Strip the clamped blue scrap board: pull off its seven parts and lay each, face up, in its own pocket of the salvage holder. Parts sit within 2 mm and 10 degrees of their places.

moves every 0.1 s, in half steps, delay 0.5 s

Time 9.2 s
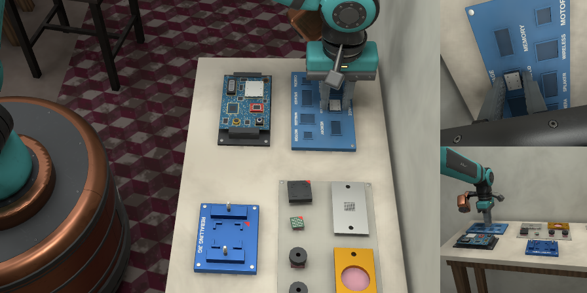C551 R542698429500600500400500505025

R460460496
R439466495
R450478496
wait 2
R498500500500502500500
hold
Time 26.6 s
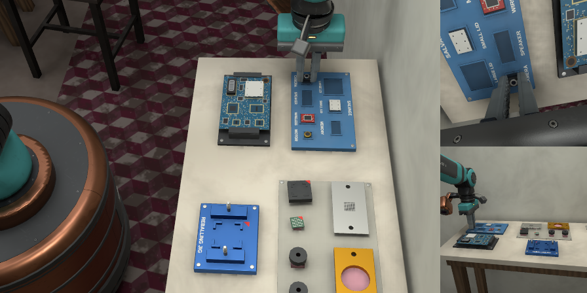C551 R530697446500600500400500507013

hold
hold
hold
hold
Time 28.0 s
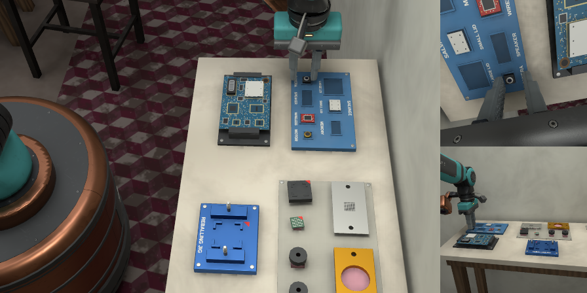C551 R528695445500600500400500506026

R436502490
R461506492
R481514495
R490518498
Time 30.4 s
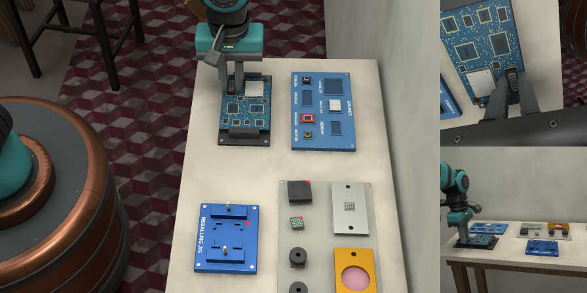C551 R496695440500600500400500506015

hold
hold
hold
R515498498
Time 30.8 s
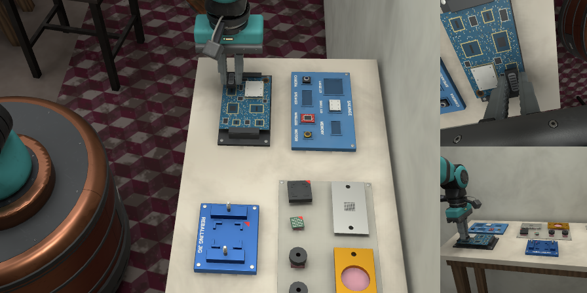C551 R496691440500600500400500506015

R534498494500500498500
R569498488
R595498484
R612500482
R613504483
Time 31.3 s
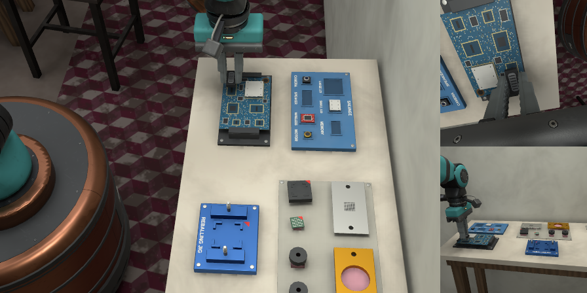C551 R496691440500600500400500506015

R603510484
R586516486
R558520490
R534522494
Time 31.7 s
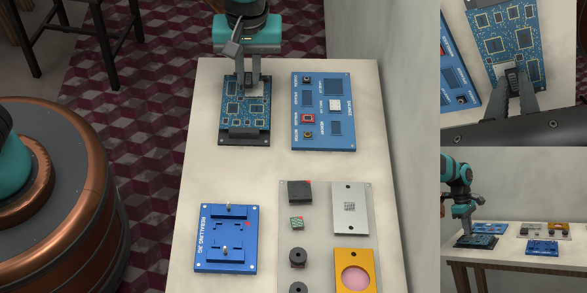C551 R506690438500600500400500506015

R516520496
R504520499
R498516500
R498510500
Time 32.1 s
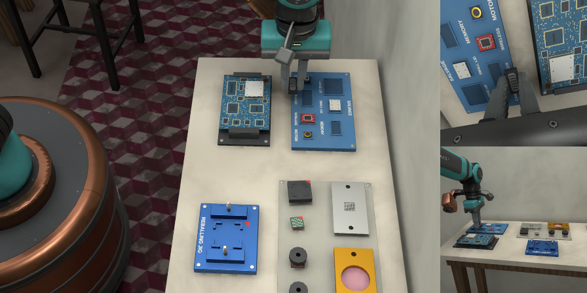C551 R525692435500600500400500506015

R498504500
hold
hold
R498498500500500500513
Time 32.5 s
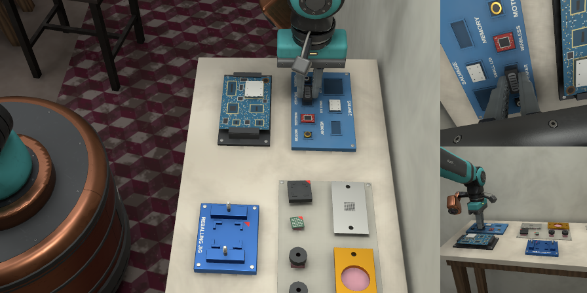C551 R530696434500600500400500506015

hold
hold
hold
hold
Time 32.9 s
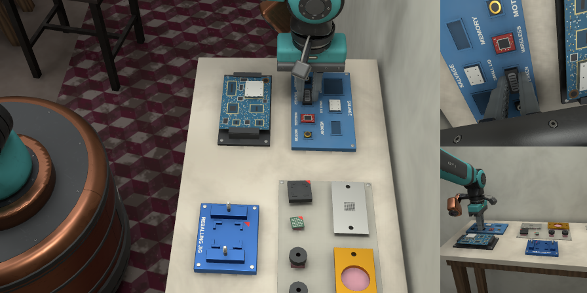C551 R530698434500600500400500506015

hold
R496488499
R494480499
R481470502
R462466505
R428466509
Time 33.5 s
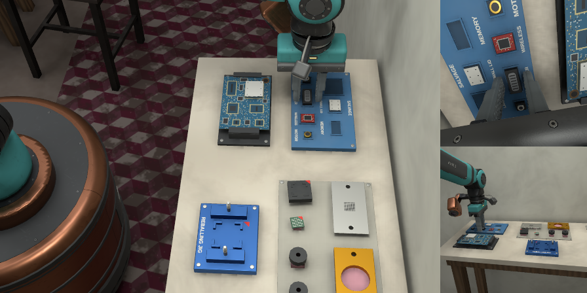C551 R530698434500600500400500506028

R402472513500500500511
R396482513
R408492512
R436500507
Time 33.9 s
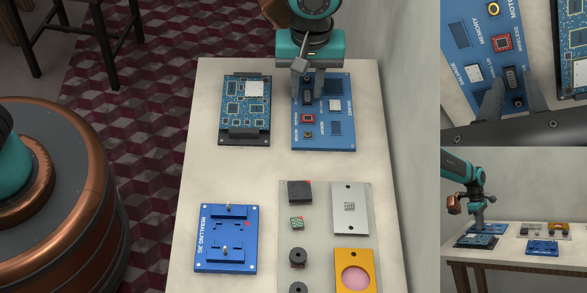C551 R529695435500600500400500506028

R460506504
R481512502
R491518502
R498516500
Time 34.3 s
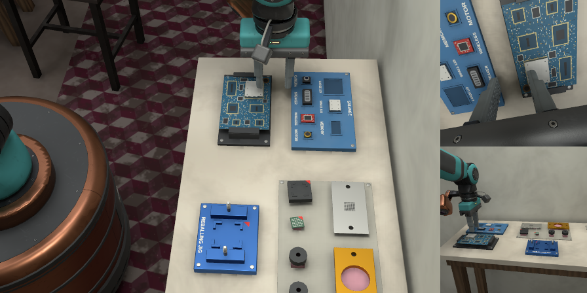C551 R513691437501600500400501506039

R498512500
R498506500
hold
hold
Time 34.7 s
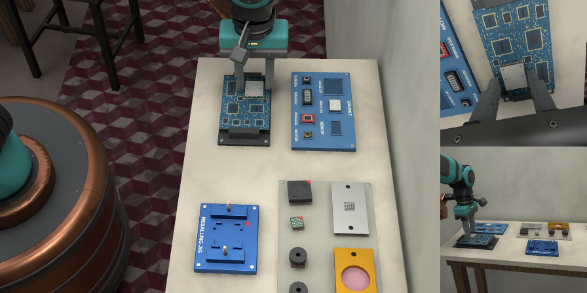C551 R506693438500600500400500506039

hold
R498498500500502498462
hold
hold
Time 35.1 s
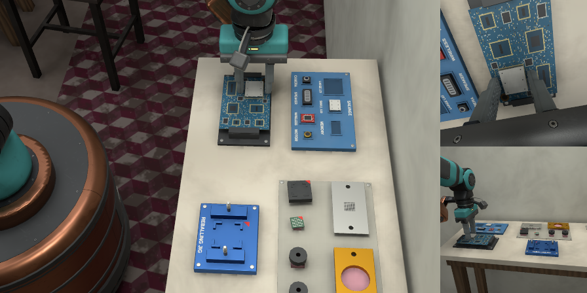C551 R506695438500600500400500506039

R498496500500500500500
R498494500
R498490500
R498484500
R498476500
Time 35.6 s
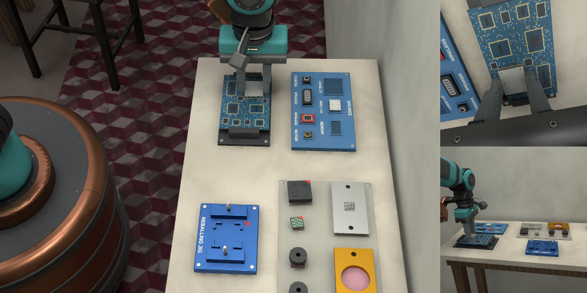C551 R506695438500600500400500507031

R498472500
R498476500
R498480500
hold
hold
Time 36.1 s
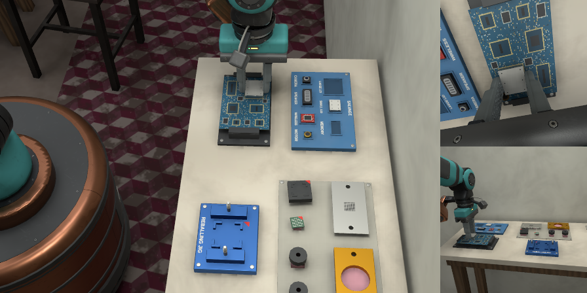C551 R506694438500600500400500507031

hold
R514498501
R536498503
R572498508
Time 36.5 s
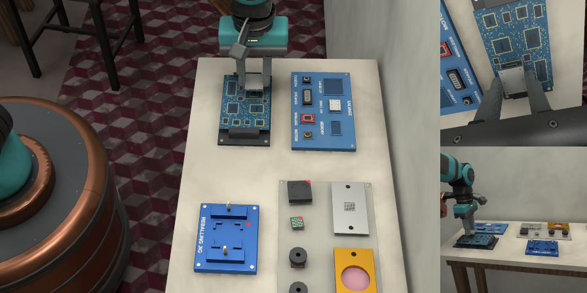C551 R506691438500600500400500507031

R600498510
R619500511
R623504512
R611510511500498498500
R592518510
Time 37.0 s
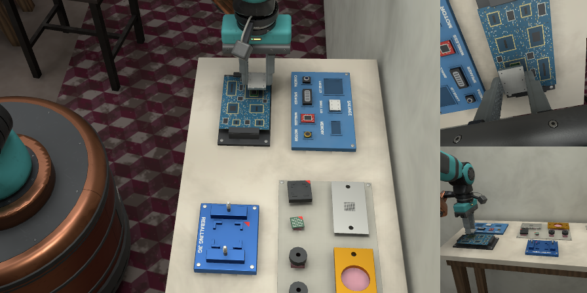C551 R509690438500600500400500507031

R563520505
R536522503
R516520500500500500500
R504520501
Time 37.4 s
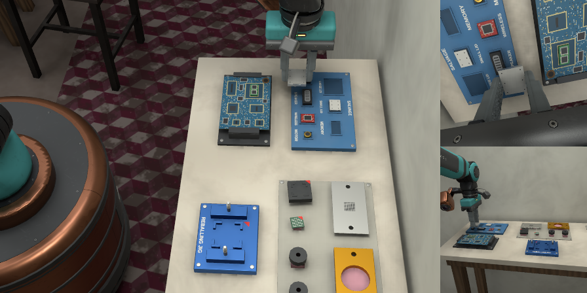C551 R528691440500600500400500507031

R500516500
R498510500
hold
R498500500
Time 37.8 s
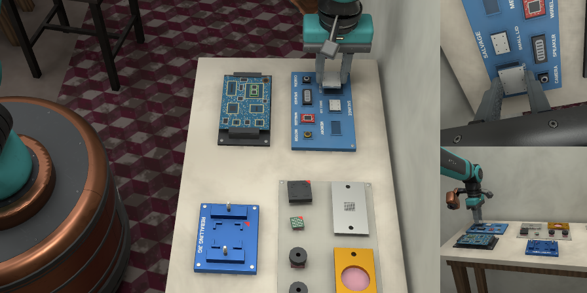C551 R541695441500600500400500506031

hold
hold
R496498499500500500513
hold
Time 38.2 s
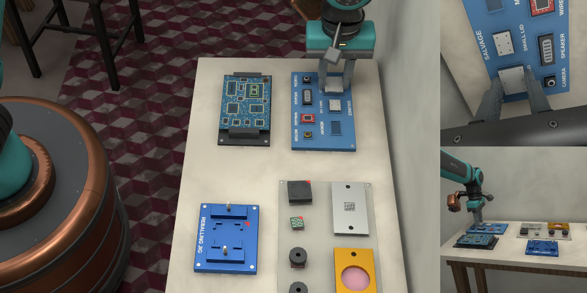C551 R542698441500600500400500506031

hold
hold
hold
hold
R498488500
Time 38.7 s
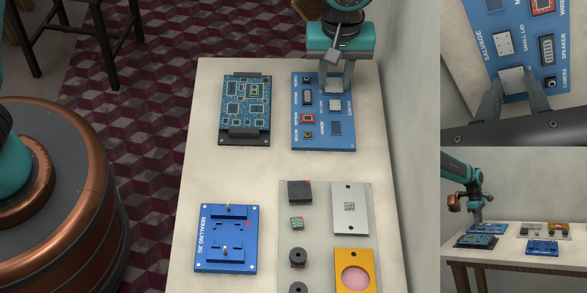C551 R542698441500600500400500506037

R496480499
R480470497
R458466496
R424466491
R396470489500500500476
R378480486
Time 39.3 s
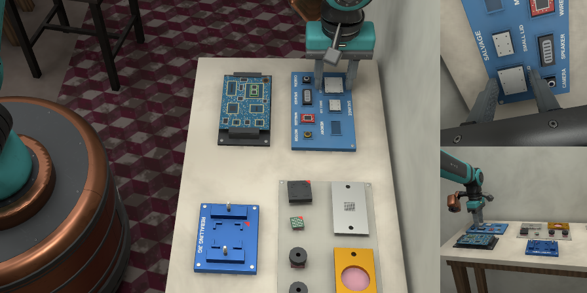C551 R542698441500600500400500506044

R373490487
R385496488
R403498491
R434504494500502500500
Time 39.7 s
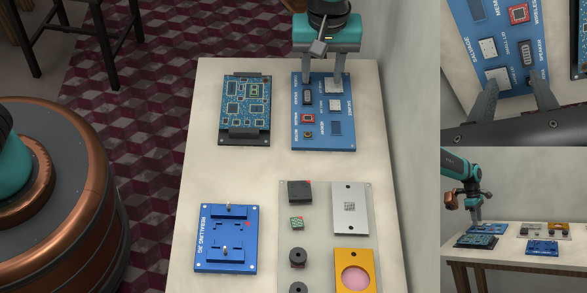C551 R534693440500600500400500506044

R458510496
R480516497
R490520500
R496518499
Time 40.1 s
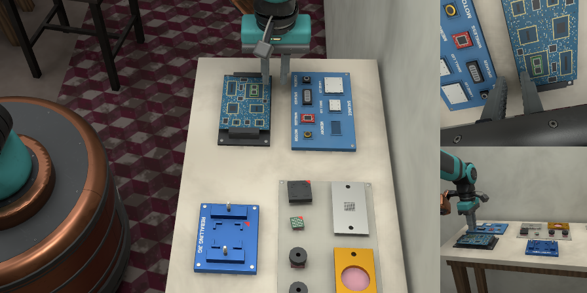C551 R513691438500600500400500506020

R498512500
R498506500
hold
hold
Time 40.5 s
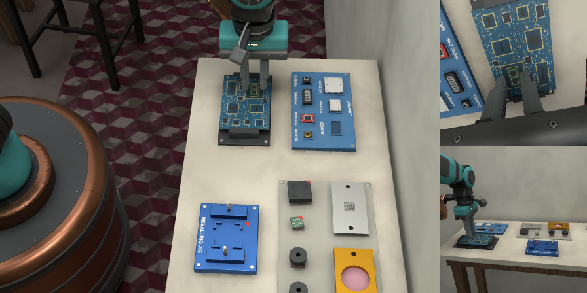C551 R506693437500600500400500507020

hold
R498498500500500500480
hold
hold
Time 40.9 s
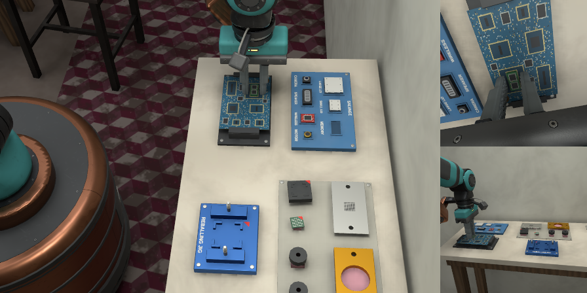C551 R506696437500600500400500507020

hold
R498496500
R498490500
R498484500
R498476500
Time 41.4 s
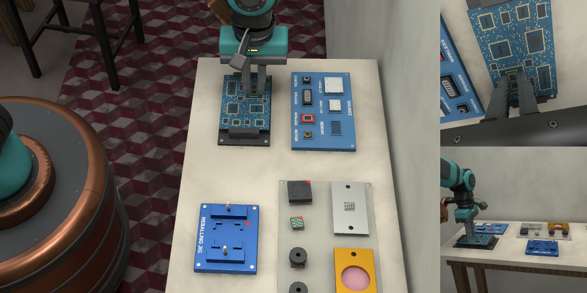C551 R506696437500600500400500507013

R498470500
R498462500
R498470500
R498488500
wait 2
R510498492
R527498482
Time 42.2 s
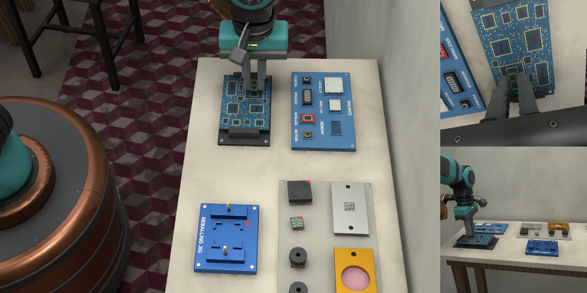C551 R506692438500600500400500507013

R554498466
R574498452
R586498445
R591498442
